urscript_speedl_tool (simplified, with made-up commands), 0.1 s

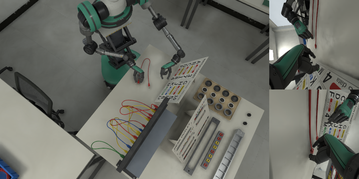R 30 1298 574, -6 59 -80, 100 0 -8, 16, tips 15 25 124, 15 69 126, 6 43 74, -10 41 65, -21 39 59. L 243 1256 587, -4 58 -81, 100 -1 -6, 15, tips 15 -25 125, 15 -68 126, 7 -43 74, -10 -40 66, -21 -39 59. Base. Camera 1310, 0 93 36, 100 0 0

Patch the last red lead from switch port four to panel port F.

right: speedl(in_tool([0.000, 0.000, 0.000, 0.00, 0.00, 0.00]), a=5)
right: rq_move(234)
right: set_thumb([0.000, 0.000, 0.000])
right: set_index([0.000, 0.000, 0.000])
right: set_middle([0.000, 0.000, 0.000])
right: set_ring([0.000, 0.000, 0.000])
right: set_little([0.000, 0.000, 0.000])
left: speedl(in_tool([0.000, 0.000, 0.000, 0.00, 0.00, 0.00]), a=5)
left: rq_move(215)
left: set_thumb([0.000, 0.000, 0.000])
left: set_index([0.000, 0.000, 0.000])
left: set_middle([0.000, 0.000, 0.000])
left: set_ring([0.000, 0.000, 0.000])
left: set_little([0.000, 0.000, 0.000])
set_base([0.000, 0.000, 0.00])
